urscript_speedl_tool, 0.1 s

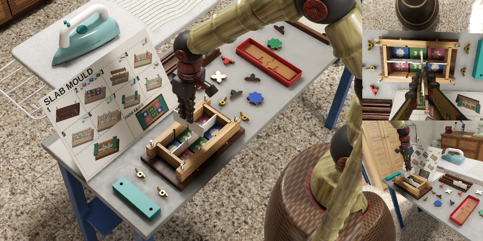R 19 1194 971, 0 100 1, -62 1 -78, 3. Base. Camera 2207, 0 78 62, 100 0 0

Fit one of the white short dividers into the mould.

speedl(in_tool([0.004, 0.017, 0.092, 0.00, 0.00, 0.00]), a=5)
rq_move(255)
set_base([0.000, 0.000, 0.00])
